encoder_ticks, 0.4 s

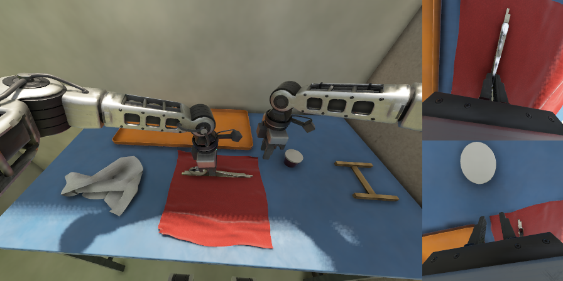R joints 90 35 -105 90 90 -75 -35, 483 -165 55, 0 0 -100, -100 1 0, 30. L joints 86 19 -106 95 -93 65 -15, 419 12 25, 0 -14 -99, -100 1 0, 5. Torso joints 390. Base. Camera 121 4 465, 70 3 -71, 4 -100 0
3075,2450,848,3066,3076,1198,1649,30,3026,2270,841,3124,989,2791,1876,5,390,0,0,2048

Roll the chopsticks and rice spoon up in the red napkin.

3076,2451,849,3067,3077,1196,1649,30,3027,2270,842,3126,990,2792,1876,30,390,0,0,2048
